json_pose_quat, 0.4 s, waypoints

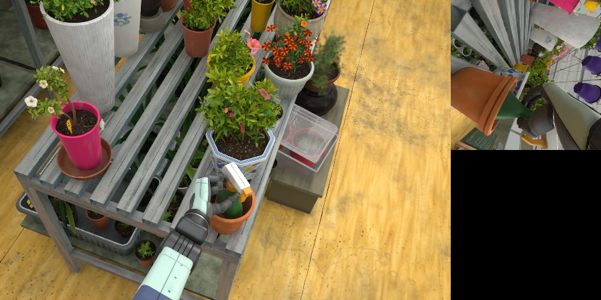R 346 -442 163, -50 -81 -30, 85 -52 1, 22, tips 16 28 124, 23 66 125, 6 64 125, -10 43 56, -22 41 51. Camera 172 61 1053, 22 -55 -81, -88 -48 8
{"arm": {"position": [0.346, -0.442, 0.163], "rotation": [0.292, 0.706, 0.390, -0.513], "gripper": 0.022, "thumb": [0.016, 0.028, 0.124], "index": [0.023, 0.066, 0.125], "middle": [0.006, 0.064, 0.125], "ring": [-0.010, 0.043, 0.056], "little": [-0.022, 0.041, 0.051]}}

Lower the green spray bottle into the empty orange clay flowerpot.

{"arm": {"position": [0.346, -0.442, 0.157], "rotation": [0.292, 0.706, 0.391, -0.513], "gripper": 0.009, "thumb": [0.015, 0.031, 0.123], "index": [0.023, 0.065, 0.125], "middle": [0.006, 0.063, 0.125], "little": [-0.021, 0.041, 0.052]}}
